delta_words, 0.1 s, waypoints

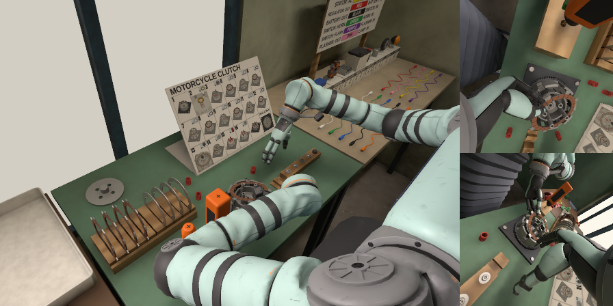R 181 592 699, 0 100 0, -65 0 -76, 81, tips 12 -10 104, 18 88 104, 4 89 105. L 111 618 527, -35 36 86, -7 -93 36, 0, tips 13 -33 104, 19 -44 105, 6 -43 105. Base. Camera 709, 4 65 76, 100 -6 0

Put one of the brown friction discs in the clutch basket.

R right 0 close 1t500500500i500500500m500500500 L right 1 down 7 away 1 tipaway 0t500486495i499506497m499506497 B500500500
